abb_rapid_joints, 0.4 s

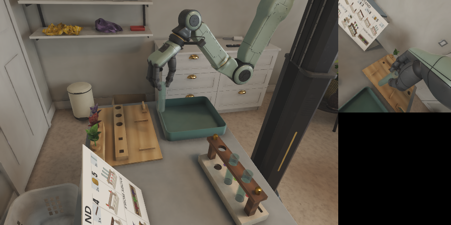R joints -19 11 126 10 -101 -12, 527 207 285, 1 -1 -100, 81 59 0, 20, tips 19 34 148, 31 74 150, 8 73 149, -13 52 68. Torso joints 767. Base. Camera 459 975 671, 4 -83 -56, -100 -7 3
MoveAbsJ [-18.9,11.3,126.0,9.7,-101.2,-12.3], vmax, fine, tool0;
g_MoveTo 20.2;
Set_thumb [19.3,34.1,148.5];
Set_index [31.1,73.8,150.3];
Set_middle [8.2,73.1,149.0];
Set_ring [-13.3,51.9,67.7];
Set_torso [766.6];
Set_base [0.0,0.0,0.0];

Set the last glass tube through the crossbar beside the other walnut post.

MoveAbsJ [-31.2,8.2,133.5,5.7,-105.9,-6.6], vmax, fine, tool0;
g_MoveTo 5.3;
Set_thumb [22.2,61.7,139.4];
Set_index [28.5,59.4,145.2];
Set_middle [7.4,61.9,144.2];
Set_ring [-13.3,52.0,67.7];
Set_base [-0.1,0.0,0.0];
